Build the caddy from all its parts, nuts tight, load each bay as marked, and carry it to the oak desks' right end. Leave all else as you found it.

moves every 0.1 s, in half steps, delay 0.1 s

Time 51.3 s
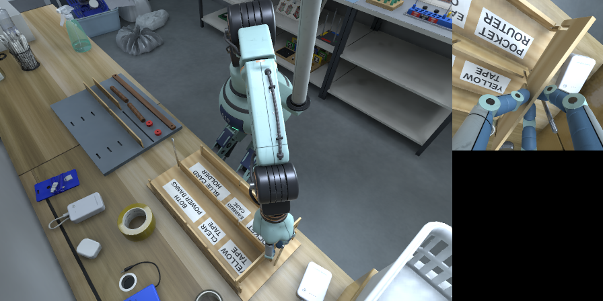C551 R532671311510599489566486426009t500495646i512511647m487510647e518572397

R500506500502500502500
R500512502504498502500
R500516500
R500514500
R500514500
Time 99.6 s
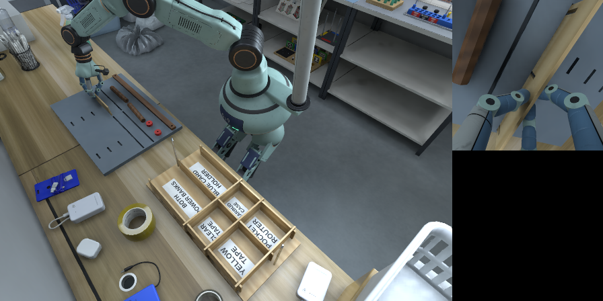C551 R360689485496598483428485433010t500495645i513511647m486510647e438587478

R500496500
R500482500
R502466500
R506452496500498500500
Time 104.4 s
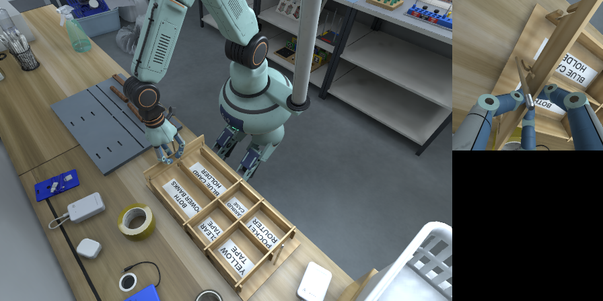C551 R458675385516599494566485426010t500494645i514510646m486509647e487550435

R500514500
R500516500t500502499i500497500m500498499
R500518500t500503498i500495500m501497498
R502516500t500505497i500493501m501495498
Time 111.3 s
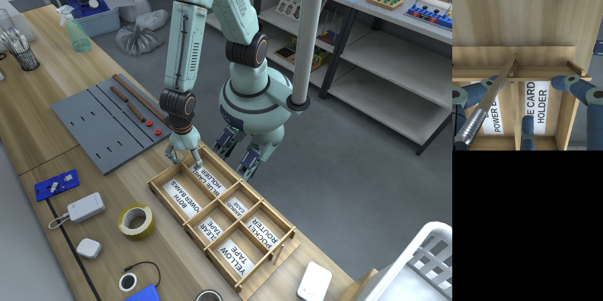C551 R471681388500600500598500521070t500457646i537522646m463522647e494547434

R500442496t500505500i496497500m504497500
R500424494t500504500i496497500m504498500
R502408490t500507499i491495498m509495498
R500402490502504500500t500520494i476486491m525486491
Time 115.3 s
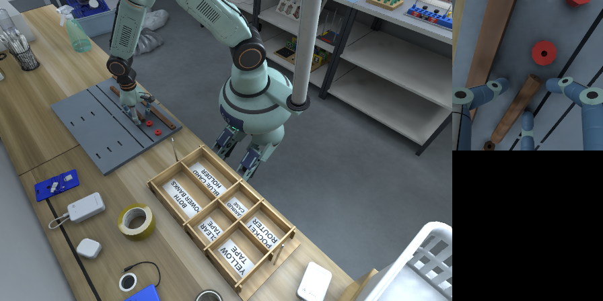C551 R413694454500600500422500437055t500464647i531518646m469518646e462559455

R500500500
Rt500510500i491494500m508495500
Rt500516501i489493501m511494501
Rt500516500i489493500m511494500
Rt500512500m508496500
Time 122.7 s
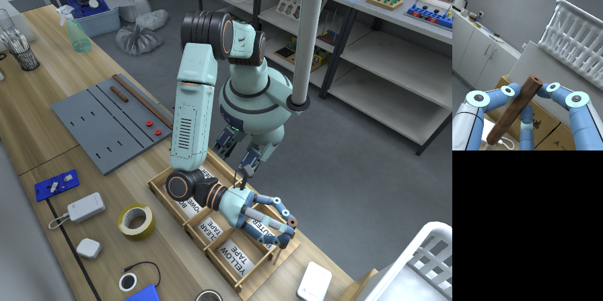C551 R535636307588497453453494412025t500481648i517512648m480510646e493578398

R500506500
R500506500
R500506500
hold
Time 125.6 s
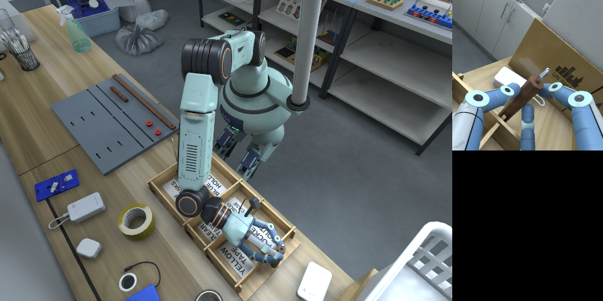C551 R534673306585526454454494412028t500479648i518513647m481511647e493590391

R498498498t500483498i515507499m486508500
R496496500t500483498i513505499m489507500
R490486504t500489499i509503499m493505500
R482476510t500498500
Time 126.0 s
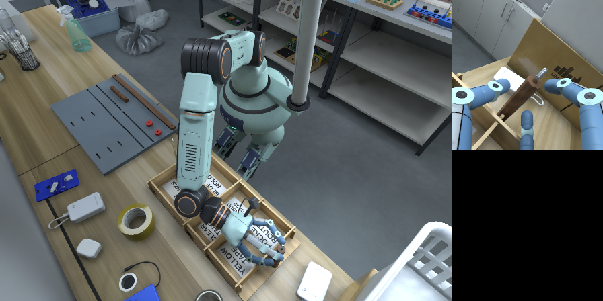C551 R533671307585526454454494412057t500462646i531518646m469517646e492589392

R476466518
R474462526502502502500
R486466544506502506500t500501500
R500474564508502510500
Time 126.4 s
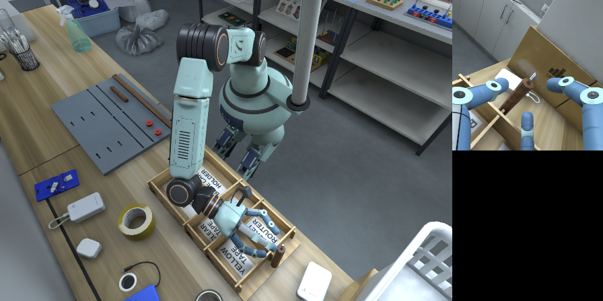C551 R529665313583529453453495412056t500464646i531518646m469518646e491580398

R506482586512504514500
R505486602514504516500
R489490606514504516500
R469494604514502516500
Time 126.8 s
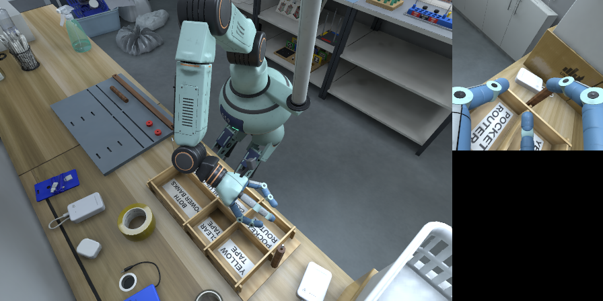C551 R528662333578542453450497414056t500464646i531518646m469518646e492564411

R451498600512502514500
R445500596512502512500
R443500594512502512500
R441500594510502512500
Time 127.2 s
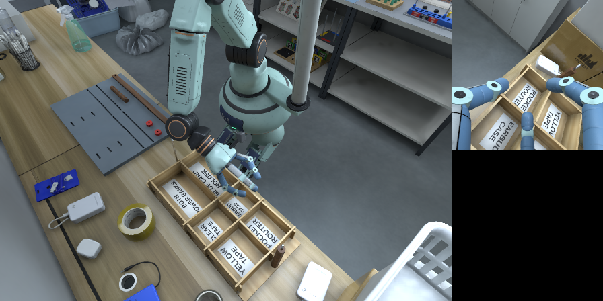C551 R517661354572553455447499415056t500464646i531518646m469518646e490554424

R441500594510502512500
R441500594512502512500
R441500592512502512500
R439500594512502512500
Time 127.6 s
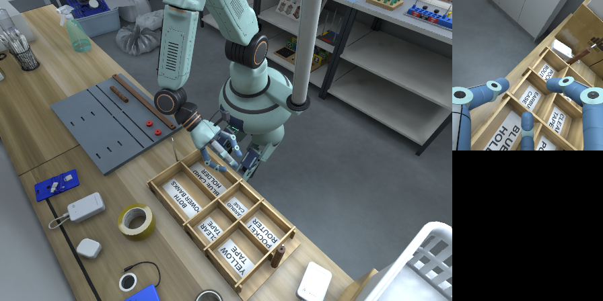C551 R503661375566562457445500416056t500464646i531518646m469518646e490548437

R439500594512502514500
R441500592512502514500
R439500592512502512500
R435500592512502512500
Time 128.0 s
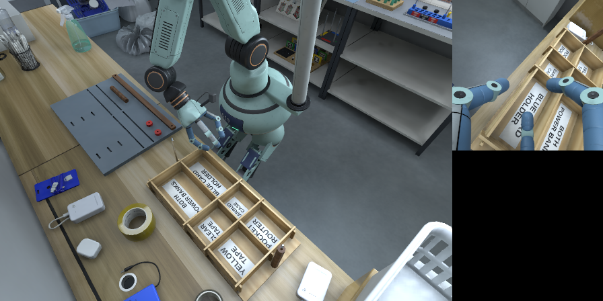C551 R490661395559570461443501418056t500464646i531518646m469518646e491543447

R433500592512502512500
R435500590512502512500
R431500588512502512500
R428500586512502514500
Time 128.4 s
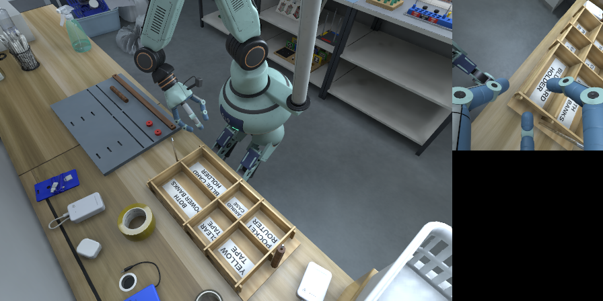C551 R474661417551579465441503419056t500464646i531518646m469518646e492542453

R426500584512504514500
R426500582512504512500
R422500582510502512500
R420500582510502512500
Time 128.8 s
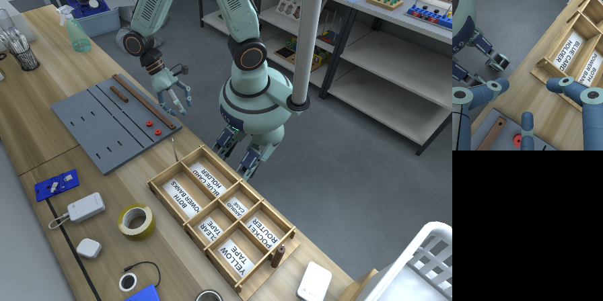C551 R460661433544584469439503421056t500464646i531518646m469518646e489542457

R418500582512504514500
R418502580512504514500
R416502578512502512500
R416502578512502512500
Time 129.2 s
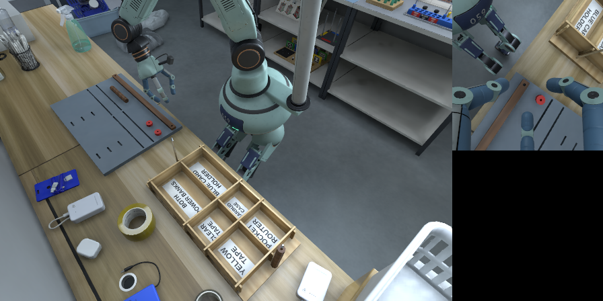C551 R443662450535590474436503423056t500464646i531518646m469518646e483544461

R416506576512504514500
R414512572512504516500
R410520571514504516500
R410526567514506516500
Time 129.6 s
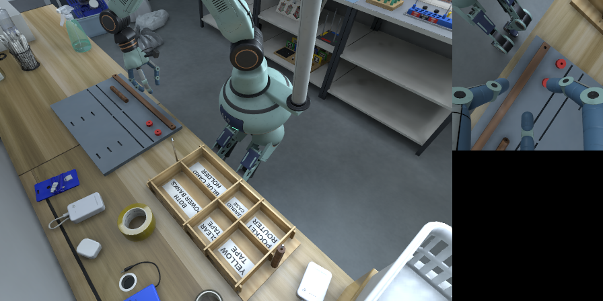C551 R424664466525595481434503425056t500464646i531518646m469518646e474548465

R410536561514506516500
R410542555514504518500
R410550549514504520500
R412556543516506520500
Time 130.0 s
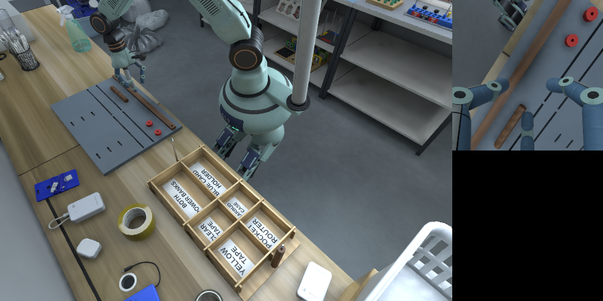C551 R405673478513599490431502428056t500464646i531518646m469518646e463556469

R422556534514506518500
R432552526512504516500
R446544518510504514500
R462532512508502510500
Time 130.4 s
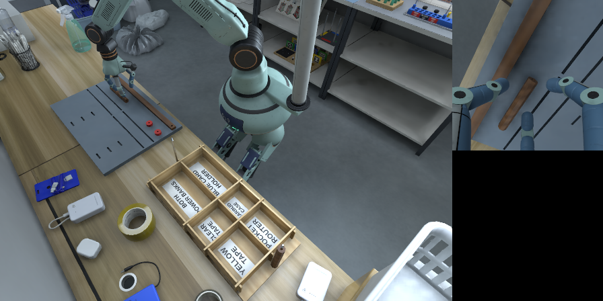C551 R391684484502600498428500430056t500464646i531518646m469518646e454564470

R480518506
hold
hold
hold
R498516500
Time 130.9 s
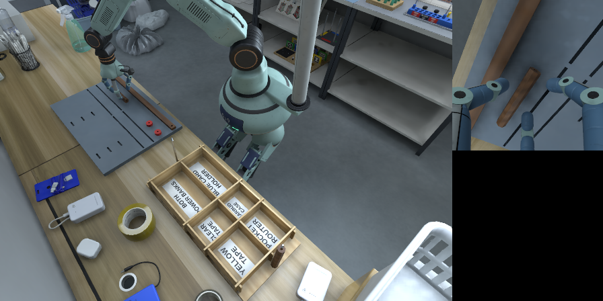C551 R388686485500600500428500430056t500464646i531518646m469518646e452566470

R498532500
R498538500500502502500
R498534500
R500520500
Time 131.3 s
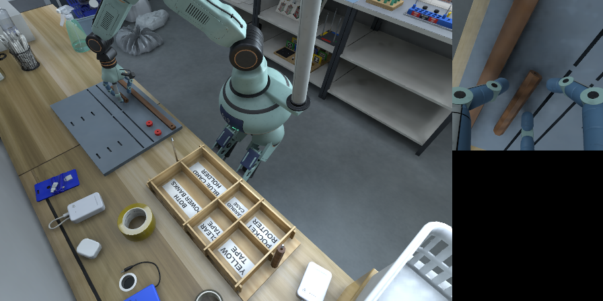C551 R388693485499600500428500431056t500464646i531518646m469518646e449569471

hold
R500500500
hold
Rt500510500i492495500m509496500
Rt500515501i490494501m511494500
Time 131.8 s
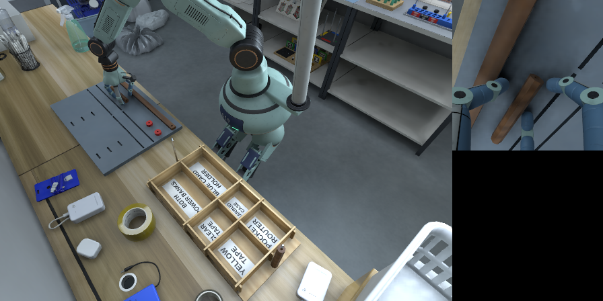C551 R388694485499600500428500431056t500464646i531518646m469518646e449570471

Rt500516501i489494501m511494500
Rt500512500i492495500m507496500
Rt500507499
Rt500509498i495497499m505496500
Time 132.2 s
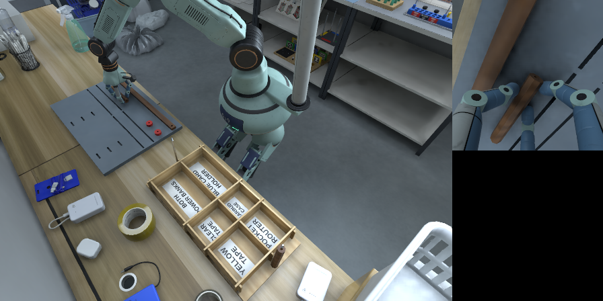C551 R388694485499600500428500431029t500480648i520513647m480513647e449570471

Rt500512496i494495498m507494499
Rt500515495i493493498m508492498
Rt500517493i493490497m508489496
Rt500518492i494487496m507487495
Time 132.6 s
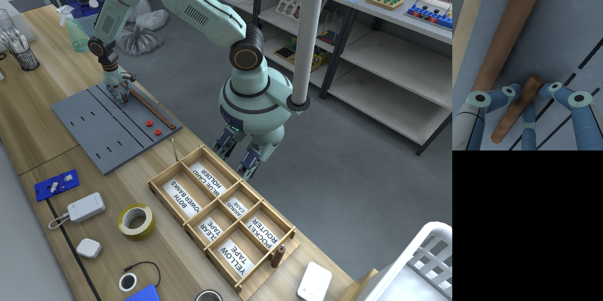C551 R388694485499600500428500431024t500483648i518513648m483513648e449570471

Rt500518490i494485494m504486494
hold
hold
R500482500
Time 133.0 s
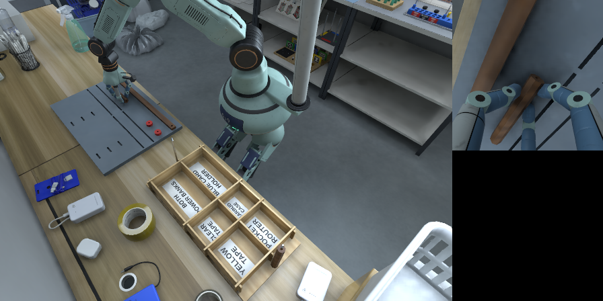C551 R388694485499600500428500431024t500482648i517512647m482512647e449570471

R502464498
R504452494498500498500
R508448488496500494500
R518440476490500490500
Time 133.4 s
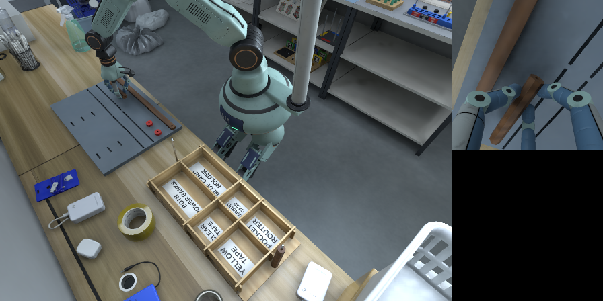C551 R389685483501600499428500431024t500482648i517512647m482512647e453565470

R528434464484500486500
R538428452480500482500
R542424446478500478500
R542422442476500478500
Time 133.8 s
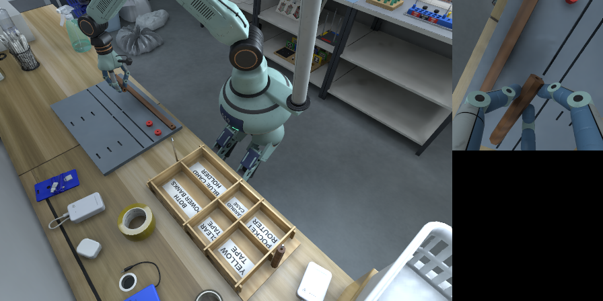C551 R398667472515597484428499431024t500482648i517512647m482512647e460559469

R542420442476500478500
R542422444476500478500
R544422444476500476500
R544422442476500476500
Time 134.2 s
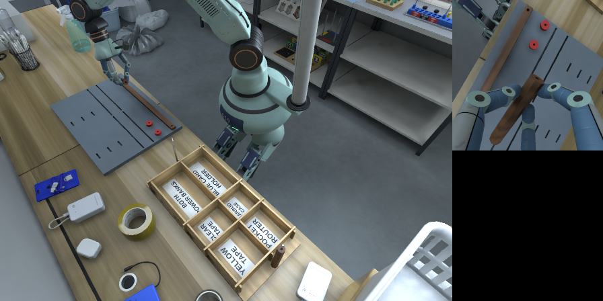C551 R406652461528591469427499431024t500482648i517512647m482512647e465554467

R544422442476500476500
R542422442476500478500
R542426442476502478500
R548440436478502478500
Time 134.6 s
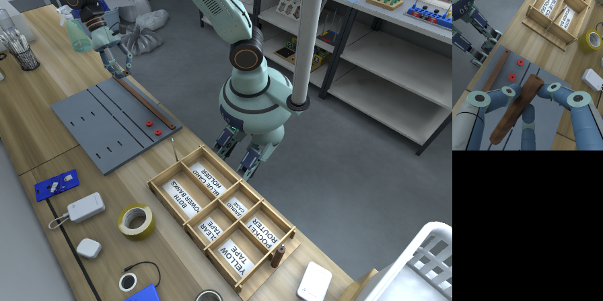C551 R416635448541579455427499432024t500482648i517512647m482512647e470551465

R556460428478500478500
R560480420476500478500
R564496416476500478500
R564504414476500476500
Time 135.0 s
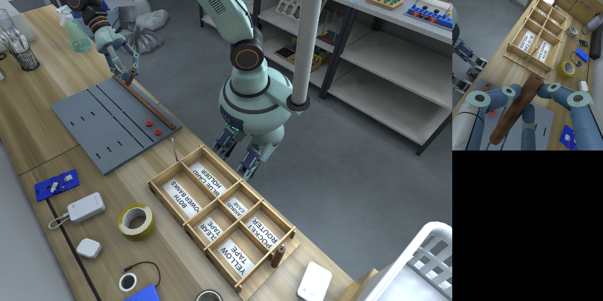C551 R431629429553562442427500432024t500482648i517512647m482512647e474549462

R563504412474500476500
R564504414474502476500
R564506414472502474500
R564510416468500470500
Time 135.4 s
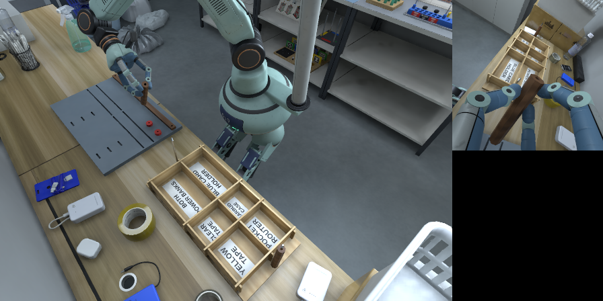C551 R445629410562538432426500432024t500482648i517512647m482512647e474549457

R560514422466500468500
R552514432468502470500
R540514446472502474500
R530512462478502480500
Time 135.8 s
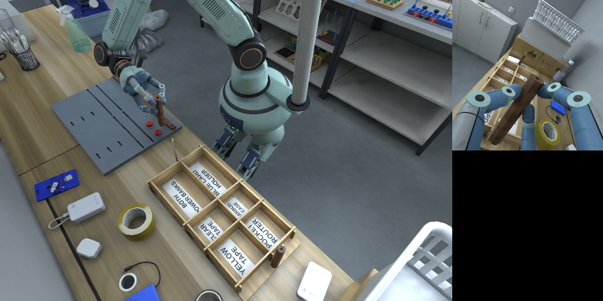C551 R454631397567512427426500433024t500482648i517512647m482512647e467555451

R520508474484502486500
R512504486492500492500
R504502496
hold
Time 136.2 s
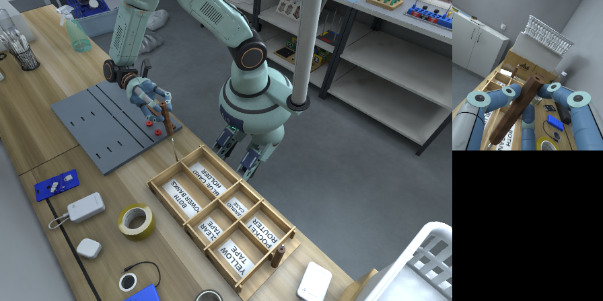C551 R457631394567502426426500433024t500482648i517512647m482512647e464558449

hold
R500506502498500500500
R500512502496500500500
R500514502496500500500
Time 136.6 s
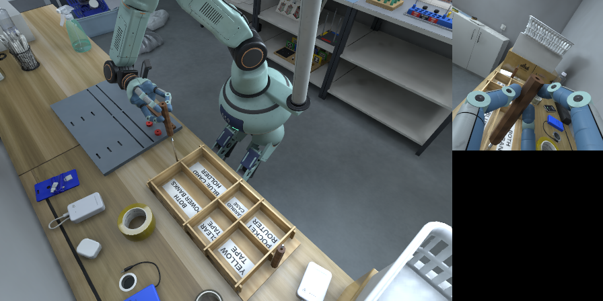C551 R457633394567501426426499433024t500482648i517512647m482512647e463559449

R500510502496500500500
R500510502496500500500
R500508502
R500504500
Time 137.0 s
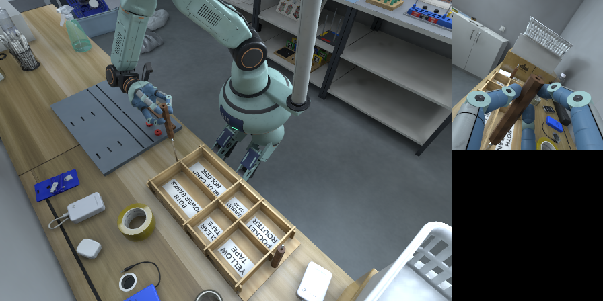C551 R457635394567499426426498433024t500482648i517512647m482512647e461561448

hold
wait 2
R500502500
R500504500
R500506500
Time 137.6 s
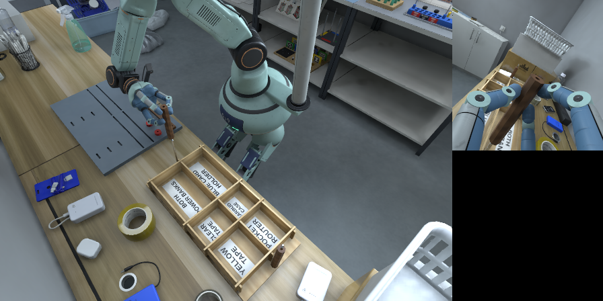C551 R457635394567499426426498433024t500482648i517512647m482512647e461562448

R500508500
R500508500
R500500500
R500498500
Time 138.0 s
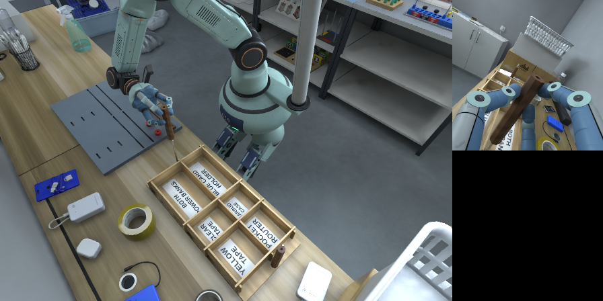C551 R457636394567499426426498433023t500482648i517512646m483512646e460562448

hold
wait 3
R500498502
R500496502
R500496500
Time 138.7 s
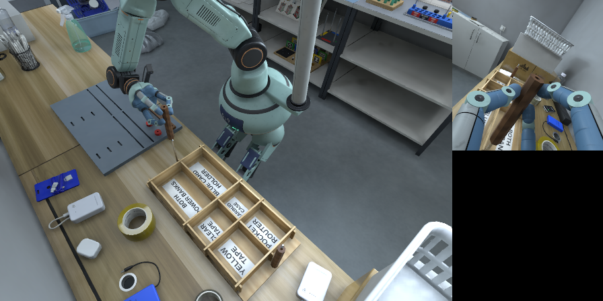C551 R457636395567499426426498433023t500482648i517512646m483512646e461562448

R500496498
R500498498
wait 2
R500502500
R500504500500500498500
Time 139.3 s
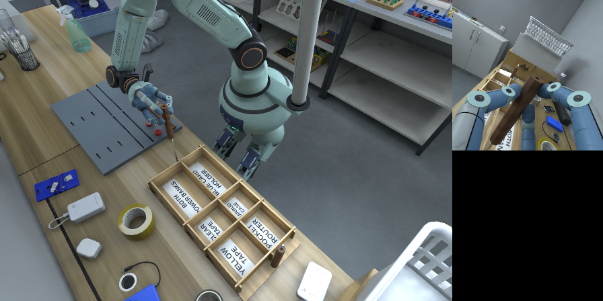C551 R457635394567499426426498433023t500482648i517512646m483512646e461561448

R500506500
R500508500
R500508500
R500508500
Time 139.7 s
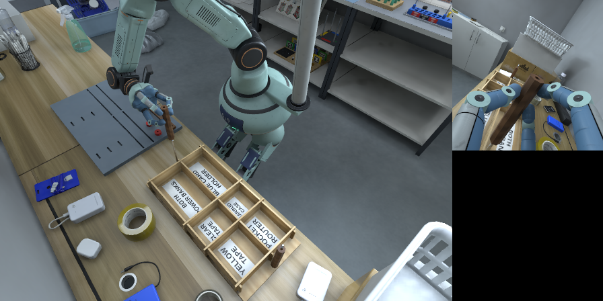C551 R457637394567498426426498433023t500482648i517512646m483512646e460563448

R500508500
R500506500
R500504500
hold
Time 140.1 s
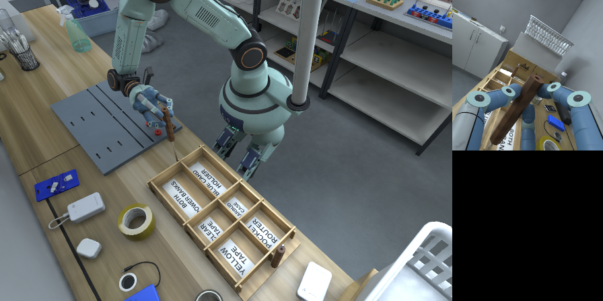C551 R457638394567498426426498433023t500482648i517512646m483512646e459564448

hold
hold
R500518500
R500540500502500500500
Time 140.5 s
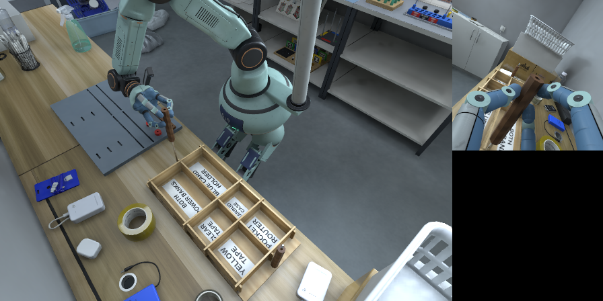C551 R457640394567498426426498433023t500482648i517512646m483512646e458564447

R500556500
R500564500
R500566500502500502500
R500564500504500504500
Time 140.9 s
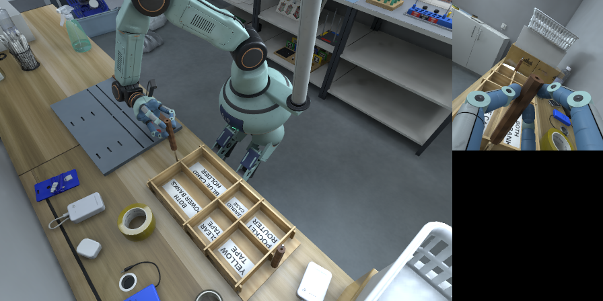C551 R458653394567499426426499433023t500482648i517512646m483512646e451573445

R500560500506500506500
R498556500508500508500
R498556500510502510500
R500552500510502508500t500504499i502498501m499499501
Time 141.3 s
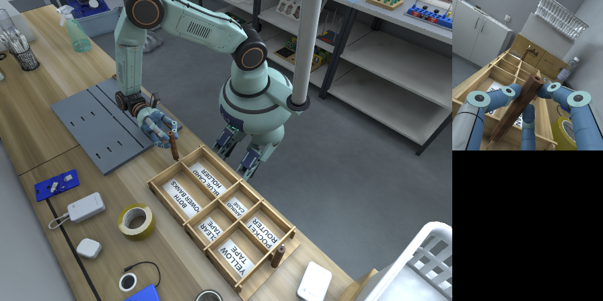C551 R458666394567506426426498433023t500482648i517512646m483511646e447580444

R500540500506500506500t500506498i503497501m498498501
R500528500504500504500t500509496i505496501m498496500
R500522500t500512494i504494500m498494499
R500518500t500515492i504492499m499492498
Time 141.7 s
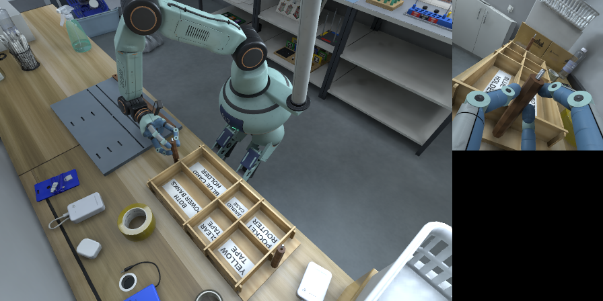C551 R458673394566510426426499433026t500482648i519513647m481513647e445584443

R498512500t500517491i502490499m499491498
hold
hold
Rt500502500i498498500m500498500
R496500498t500501500i500499500m500499500
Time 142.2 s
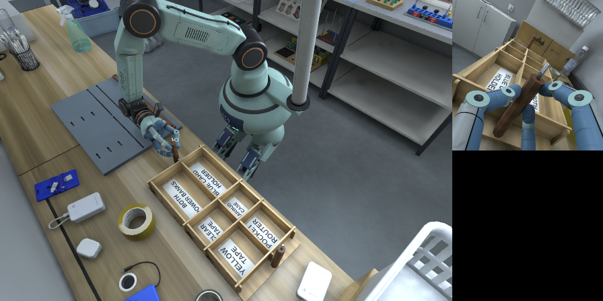C551 R458674394566510426426499433026t500482647i520512648m482512647e444585443

R496498498t500499500i501500500m499500500
Rt500498499i504502500m497502500
R496498500t500497499i505503500m495503500
R494496500t500483498i514507499m486507499
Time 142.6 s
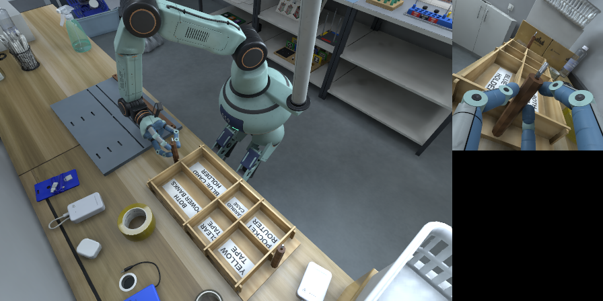C551 R457674394566511426426499433035t500477647i523514648m478514647e444585443

R490486508t500472498i517509499m482509500
R484476518t500479499i513507499m486507500
R478470526502500502500t500492500
R476470532504500504500
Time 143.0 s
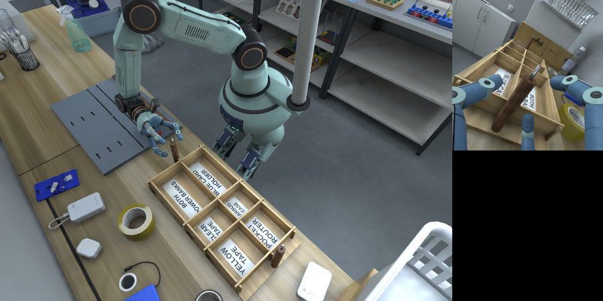C551 R453670397566512426426498433072t500454646i537522647m463522647e445581446

R474472540512500510500
R472478548520500518500t500501500
R468480560528500528500
R464484572536500532500
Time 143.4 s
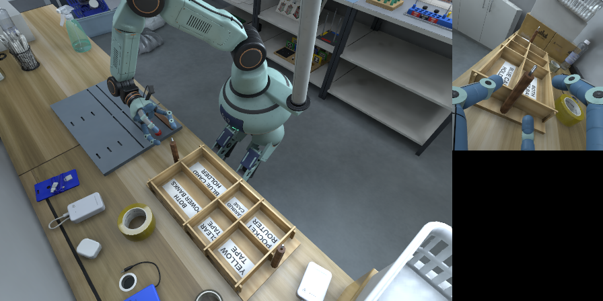C551 R447665408563530429426498433072t500455647i538522647m462522647e451570453

R458488586538500532500
R455492592534498530500
R453496594532498526500
R453498594530498524500
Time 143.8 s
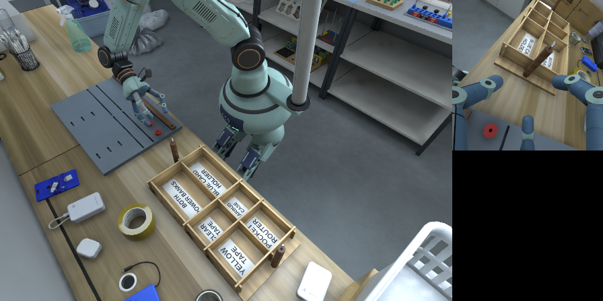C551 R437664428553560440426499433072t500455647i538522647m462522647e460559460

R453498596526498522500
R455500594524498522500
R455514592526500522500
R457530590528500524500
